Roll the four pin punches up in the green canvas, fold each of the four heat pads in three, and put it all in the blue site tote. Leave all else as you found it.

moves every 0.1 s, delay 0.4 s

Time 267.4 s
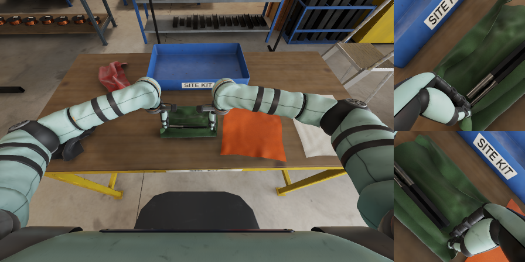C559 R515629333495590457495542590000t513532605i518542605m502539604e587571301 L467629334504591459499459409000t513468604i518460605m504462604e401579292 E500555

Lm500508496
Lm500508495
R500498501 L500498500i497520488
R500497503499500500500 L500497502499500501500
R501497505498500500500 L500497504498500501500
R501498506498500500500 L500498505498500500500
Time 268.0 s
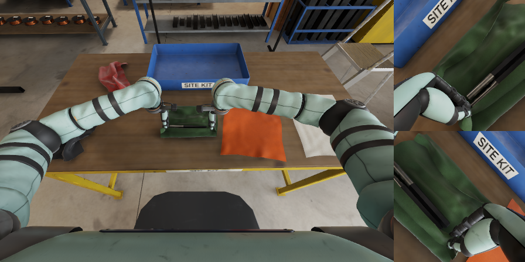C559 R514629333495590457495542590000t513532605i518542605m502539604e587572301 L467629335504591458499458409000t513468605i518460605m504462604e401579292 E500555

R500498506498499500500 L500498505498500500500
R500498506498499500500 L500498505498500501500
R501499506498500500500 L500498505498501501500
R501499506498500500500 L500499505498501500500
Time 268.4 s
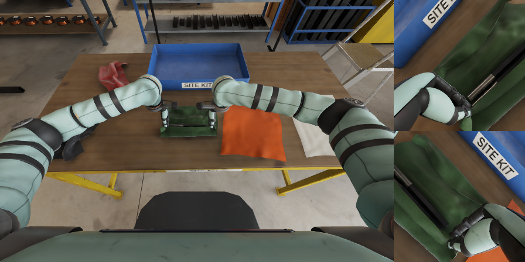C559 R514629335495589455495544590000t513532605i518542605m502539604e586571301 L467629337504590456499456410000t513468605i518460605m504462604e402579293 E500555

R500499505498500500500 L500500505497500500500
R500500505498500500500 L500500505
R500500506498500500500 L500500505498500500500
R500500504 L501500504
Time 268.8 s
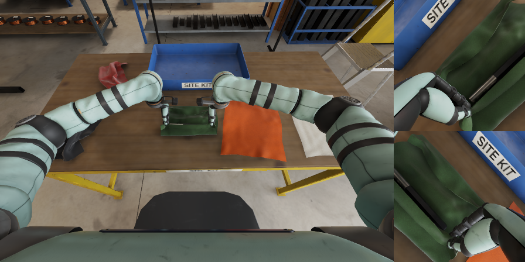C559 R515629338495588452495547588000t513532605i518542605m502539604e584571302 L467629339503588453498453412000t513468604i518460605m504462604e404578295 E500555

R501500503499500500500 L501500502499500500500
R501499502 L500499501
hold
R500499499
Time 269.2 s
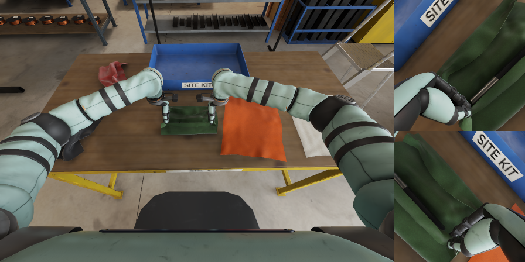C559 R514629341495586449495551586000t513532605i518542605m502539604e581571303 L467629342503586449499449414000t513468604i518460605m504462604e407577296 E500555

hold
hold
Rt503531484 Li497520489m500508495
R501498500t502522489i498486493m501498497 L500498500t502478490i498512494m500502498
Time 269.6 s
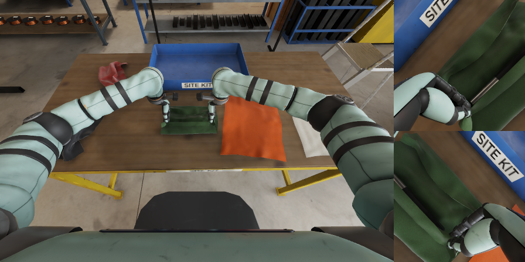C559 R514630342495586448495551586000t513532605i518542605m502539604e580571303 L467630342503586449499449414000t513468604i518460605m504462604e408577297 E500555

R501497500501500500500t500505497i500505500m500508500 L500497500501500500500t501496497i500496499m499490500
R500497501t499492500i499509499m501516502 L500497500t500509500i500485500m499485501
R500497501502500500500t499489500i499513499m501516501 L500497501501500500500t500512500i500484500m499487500
R500497500t499486501i499514499m501513501 L500497501502500500500t499513501i499486500m500487501
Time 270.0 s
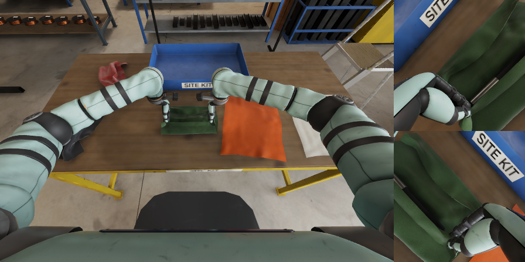C559 R514630342495586448495551586000t513532605i518542605m502539604e580571303 L467630342503586449499449414000t513468605i518460605m504462604e408577297 E500555

R500497499t500493500i500508500m501505500 Lt500506501i499494501m500493501
R500497500501500500500t500498500 L500498499
Ri500499501 L500498500
L501498500501500500500i500501500
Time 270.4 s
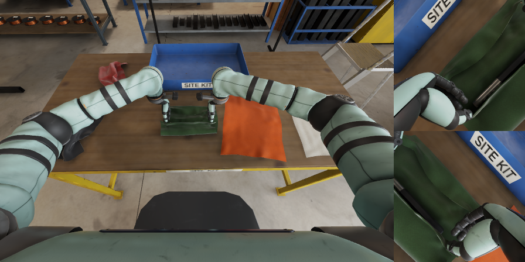C559 R515629343495587450495549587015t513526604i517552605m503554605e581571303 L467629343503587450499450413014t513474604i518446605m503449604e408577297 E500555

L501498499
hold
hold
R501492500503501500500 L500492500503500499500
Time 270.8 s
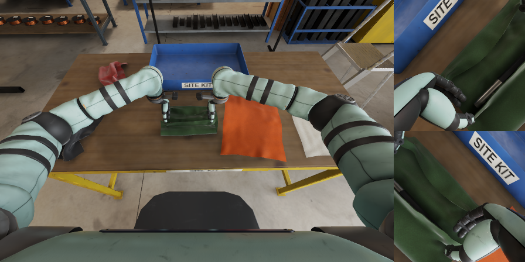C559 R514629343495587451495549587023t513521604i517557605m504557605e581570303 L467629344503587451499451413022t513478605i517443606m503443605e407577297 E500555

R501486501507501500500 L500486501506500499500
R500484502511501501500 L500484502510499500500
R500484504513501501500 L500484504513499500500
R499486505514501500500 L501486504514500500500
R499489506515501500500 L501489505514500500500
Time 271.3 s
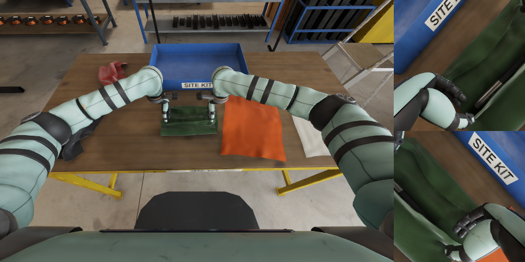C559 R515628343495588453495547588023t513521604i517557606m504557605e581570303 L467628344503588453498453412022t513478605i517443606m503443605e407577296 E500555

R499492505514501500500 L501492505514499500500
R499494504512501500500 L501494504512499500500
R499496504509500501500 L501496502509500500500
R499497503506500501500 L501498501507500500500
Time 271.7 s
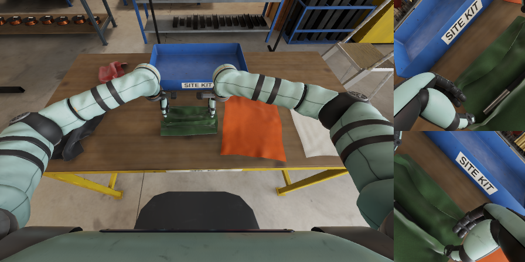C559 R514622346494595470496529596023t513521604i517557606m504557605e585568303 L467622346504595470499470405022t513478605i517443606m503443605e403576295 E500555

R500498500504500500500 L501498501504500500500
R500499499
L500499499
hold
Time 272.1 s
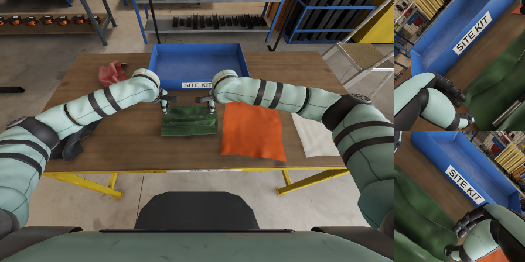C559 R514620349493599488497512599023t513521604i517557606m504557605e587569302 L468619349504599487500487401022t513478605i517443606m503443605e401577293 E500555

hold
hold
hold
hold
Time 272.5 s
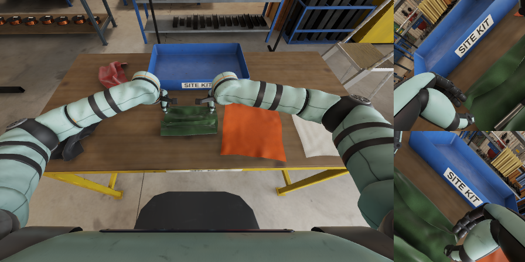C559 R514620350493599492497508600023t513521604i517557606m504557605e587569302 L468619350504599491500491400022t513478605i517443606m503443605e401578293 E500555

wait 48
R501499502504501500500t500494500i500506500m500506500 L501498501504500501500t500505500i500495500m500495500
R502499505508501500500t500489500i500512500m500512500 L502498504509500501500t500510500i500489500m500490500
R503501507512501499500t500486500i500514500m500514500 L502499505512499500500t500514500i500486500m500486500
R504502508514502499500 L503500506514499500500
R503503507513501499500 L503500507514500501500
R502504506511501500500 L503500506512500501500
R501504506508501500500 L503501506508500500500
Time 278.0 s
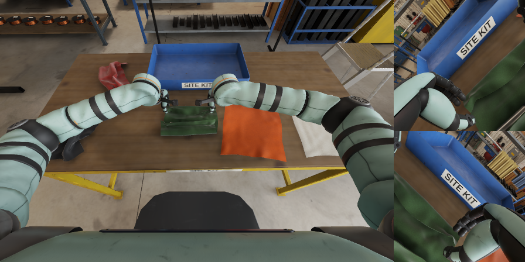C559 R514620351493600497498502600032t512517604i517561606m504562605e587570301 L468619351503600497500497400029t513482605i518439606m503439606e401579292 E500555

R501506505504500500500 L502501505505500500500
R500506504502500500500 L502501504
R500507502 L501502504
R500508501e497501501 L501503503
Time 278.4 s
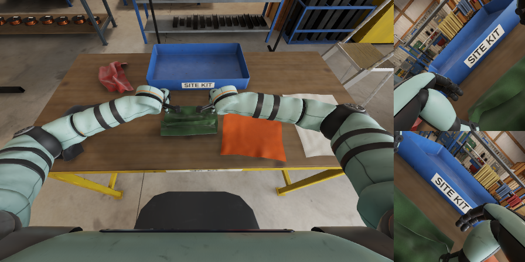C559 R515621356494598517500483599051t512507604i517571606m504572605e588574299 L469620355503599517500517401050t513492605i518429606m503429605e401583290 E500555

R500509502 L502504502
R500509501 L501504502
R500508500 L500503501
R500506500 L501502500
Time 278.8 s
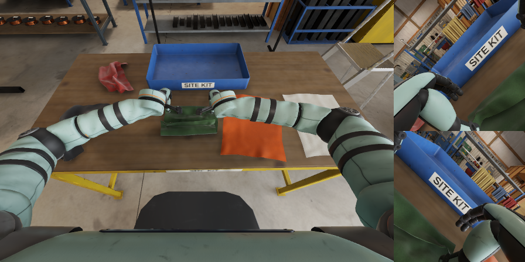C559 R515625358495598520500480598052t512507604i517571606m504572605e587576298 L470621358503598521500521402051t513492605i518429606m503429605e402584290 E500555

R500504499
L500500499
L500499499
hold
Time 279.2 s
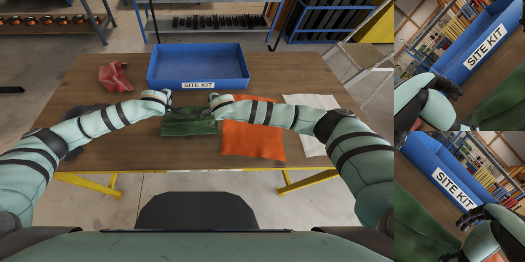C559 R515629359495598520500480598052t512507604i517571606m504572605e586578298 L470624359503598521500521402051t513492605i518429606m503429605e403585290 E500555

hold
R500499501
R500499503
R500499504
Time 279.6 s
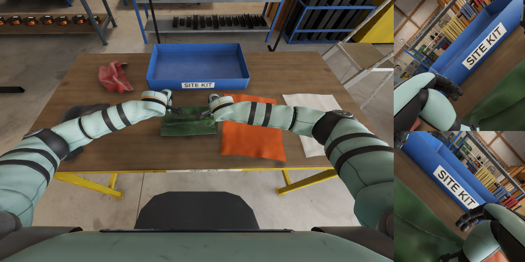C559 R515631359495598520500480598052t512507604i517571606m504572605e585578298 L470624359503598521500521402051t513492605i518429606m503429605e404585290 E500555

R500499505
R500498506501499500500
R500498506
R500498506
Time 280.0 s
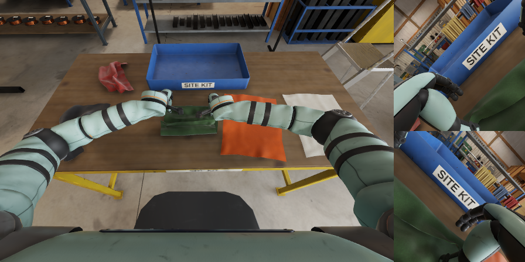C559 R515631360495598520500480598052t512507604i517571606m504572605e585578298 L470624359503598521500521402051t513492605i518429606m503429605e404585290 E500555

R499498506
R499498506
R500497506
R500497505
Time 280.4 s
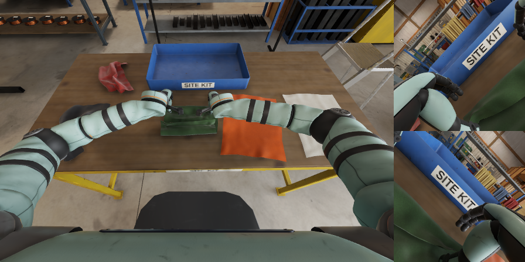C559 R515631363495598521499479598052t512507604i517571606m504572605e584578299 L470624359503598521500521402051t513492605i518429606m503429605e404585290 E500555

R500497504
R500497503
R500497502
hold
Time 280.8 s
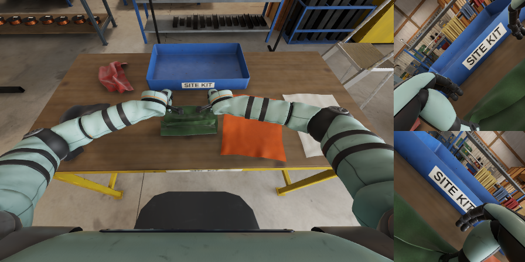C559 R515631367494598521499479598052t512507604i517571606m504572605e583577300 L470624359503598521500521402051t513492605i518429606m503429605e404585290 E500555

R501498499
hold
hold
hold
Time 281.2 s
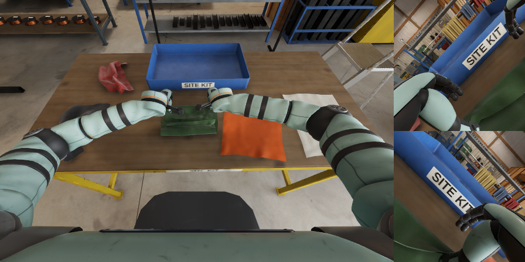C559 R515630368495598521499479598052t512507604i517571606m504572605e582577300 L470624359503598521500521402051t513492605i518429606m503429605e404585290 E500555

R500498499499500500500t500504500i500498500m500497500 L500500499
Rt500506500i500496500m500495500 L500501500
R500498499498500500500t500506500 L501502500
R500498498t500505500i500496500m500495500e497494503 L501503500500500499500
R500497498498500500500t500504500i500495500m500495500e497494503 L501503500
R500497499497501500500t500504500i500495500m500495500 L501502500
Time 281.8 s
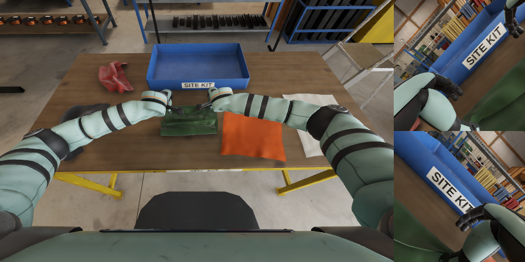C559 R515630368494598520499480598050t512508604i517571606m504571605e582576301 L470625359503598521500521402051t513492605i518429606m503429605e404585290 E500555

Rt500504500i500495500m500495500 L501503500
R500498499498500500500i500494500m500495500 L501503501
R500497499497499500500t500504500i500494500m500495500 L500502501
R500497499497500500500i500494500m500495500 L500502501
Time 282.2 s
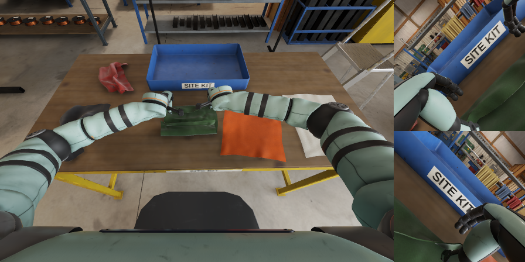C559 R515630368495598517500483599038t513514604i517565606m504564605e582575301 L471627360504598521501521402051t513492605i518429606m503429605e404586290 E500555

R500497499498500500500t500504500i500494500m500495500 L500502501
R500497499498500500500t500504500i500494500m500495500 L500502500
R501497499498500500500t500504500i500494500m500495500 L501502500
R501498498498500500500t500504500i500494500m500495500 L501502501
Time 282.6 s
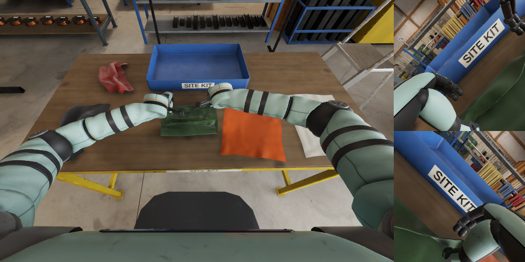C559 R515630368495599513500487599028t513518604i517558606m504558605e581574302 L471629361504598521501521402051t513492605i518429606m503429605e405586290 E500555

R501498499498500500500t500504500i500494500m500495500 L500502501
R500497499497500500500t500504500i500493500m500495500 L500501500
Rt500504500i500493500m500495500 L500501500
R500498499498500499500t500504500i500493499m500495500 L500501500
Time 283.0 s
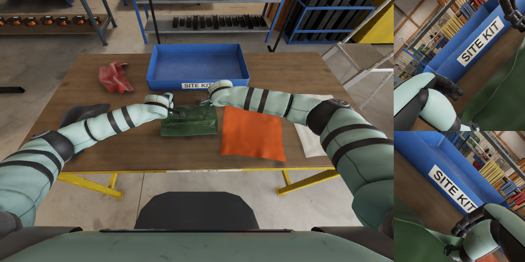C559 R515629368495599510500490600017t513522604i517552606m504553605e581573302 L471631361504598521501521402051t513492605i518429606m503429605e406587290 E500555

Rt500505500i500493498m499495500 L501500500
Rt500505500m499495500
R500498499t500505500m500495500
Rt500506500m500494500
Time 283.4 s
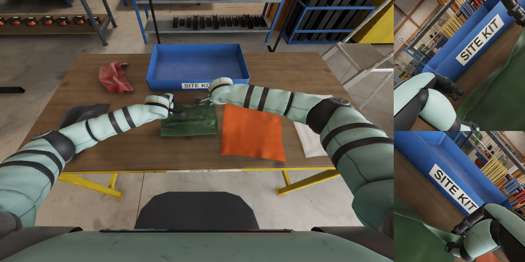C559 R515629368495600506500494600007t513526604i517545606m504547605e580572303 L471632362504598521501521402051t513492605i518429606m503429605e406587290 E500555

Rt500506500
Rt500507499i500497499
Rt500509497i500495498m501497498
Rt502521492i498487494m501493496
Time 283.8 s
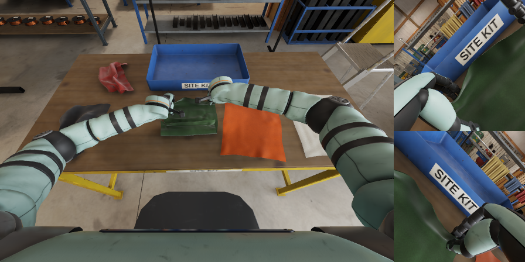C559 R515629368495600505500495600000t513530605i518541605m503541606e580572303 L471632362504598521501521402051t513492605i518429606m503429605e406587290 E500555

Rt503531484i497480489m502489493 L500499499
Rt504533482i496479488
R501498500t504531483
R501497502500500501500 L500498499
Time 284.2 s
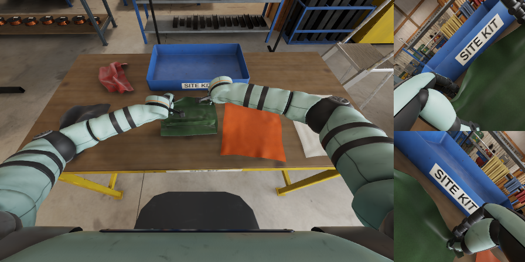C559 R515629368495600505500495600000t513531605i518541605m503539606e580572303 L471632362504598521501521402051t513492605i518429606m503429605e406587290 E500555

R500497504
R500497505
R500496505
R500497504
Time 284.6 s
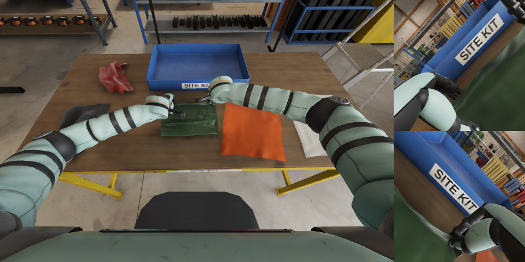C559 R515629368495600505500495600000t512535604i518540605m503538605e580572303 L471632362504598521501521402051t513492605i518429606m503429605e406587290 E500555

R500497503500500500500
hold
R501498500
hold
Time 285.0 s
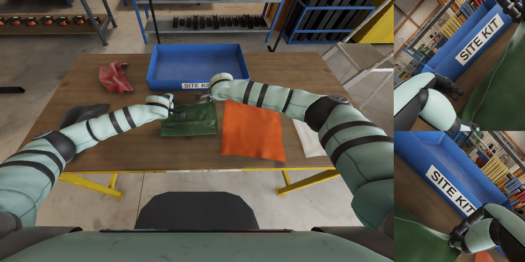C559 R515628371495600505500495600000t512535604i518540605m503538605e579571304 L471632362504598521501521402051t513492605i518429606m503429605e406587290 E500555

hold
hold
hold
Rm502490493
hold
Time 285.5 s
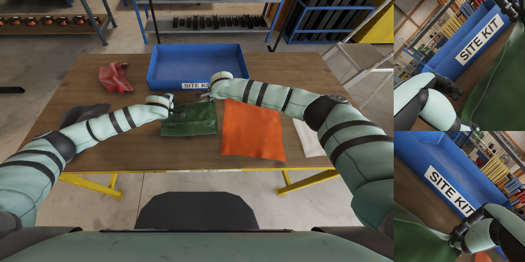C559 R515628372495600505500495600000t512535604i518540605m503538605e578571304 L471632362504598521501521402051t513492605i518429606m503429605e406587290 E500555

hold
hold
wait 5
L500499501
L500498503
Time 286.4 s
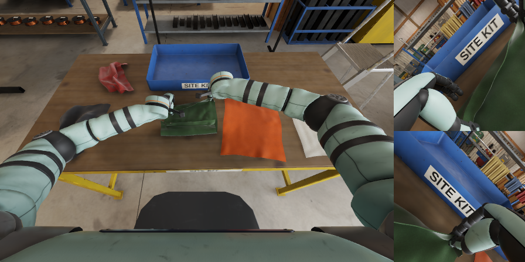C559 R515628372495600505500495600000t512535604i518540605m503539605e578571304 L471632362504598521501521402051t513492605i518429606m503429605e406587290 E500555

L500498505
L500498506500501500500
L500498506
L499498506
L499498506e503495506
L499498507
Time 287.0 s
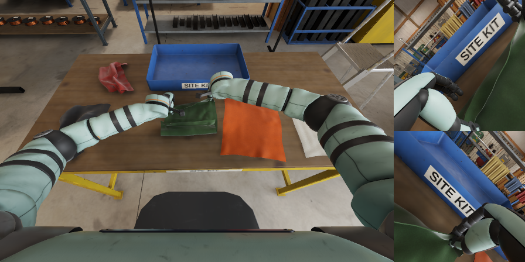C559 R515628372495600505500495600000t512535604i518540605m503539605e578571304 L471632364503598521501521402051t513492605i518429606m503429605e407587290 E500555

L500497506
L500496506
L500495506
L500495505
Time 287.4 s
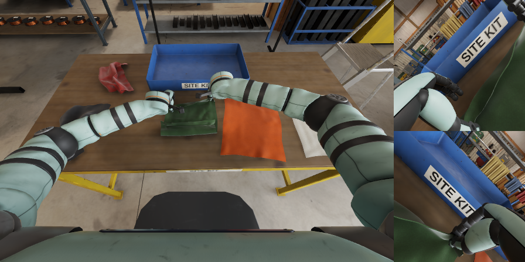C559 R515628372495600505500495600000t512535604i518540605m503539606e578571304 L471632367504598521500521402051t513492605i518429606m503429605e408585292 E500555

L499495504
L500495503
L500495502
L500496501
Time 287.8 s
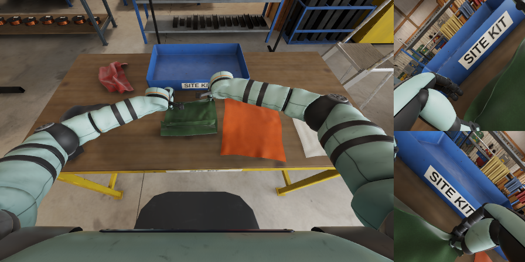C559 R515628372495600505500495600000t512535604i518540605m503539606e578571304 L470631370504598521500521402051t513492605i518429606m503429605e409584294 E500555

hold
hold
hold
hold
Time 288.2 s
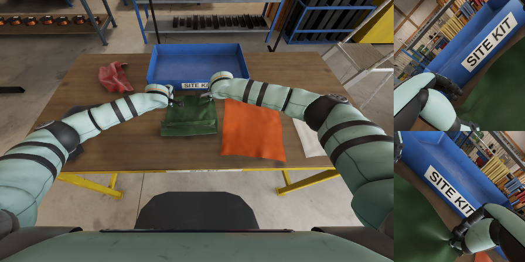C559 R515628372495600505500495600000t512535604i518540605m503539606e578571304 L470630372504598521500521402051t513492605i518429606m503429605e409583294 E500555

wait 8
L501497500499500500500t500499500i500501500m500502500
L501496501497500501500t500493500i500507500m500508500
L501497503496499501500t500489500i500511500m500512500
L501497503495499501500t500489500i500511500m500512500
L501497503495500501500t500494500i500506500m500506500
L502497503495500501500t500496500i500504500m500503500
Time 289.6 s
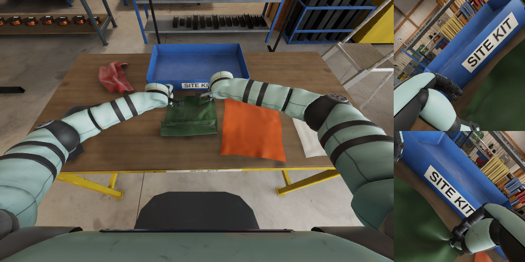C559 R515628372495600505500495600000t512535604i518540605m503539606e578571304 L470629373504598520500520402050t513492605i518429606m503429605e410583295 E500555

L501498502495500500500t500497499i500504499m500502499
L501498501495500500500t500489497i500509498m500505498
L501499501495500500500t500498499i500502499m500501499
L500499500496500500500t500501500i500498500m500499500
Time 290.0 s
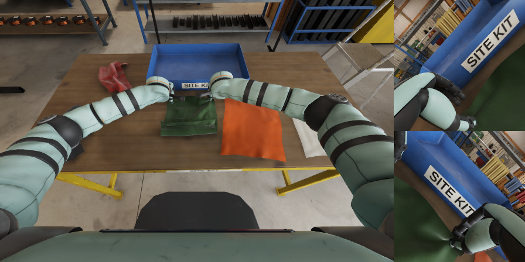C559 R515628372495600505500495600000t512535604i518540605m503539606e578571304 L471629374502599513500513401028t513482605i518440606m503441606e412580297 E500555

L500499500497500500500m500498501
hold
L500499499
hold
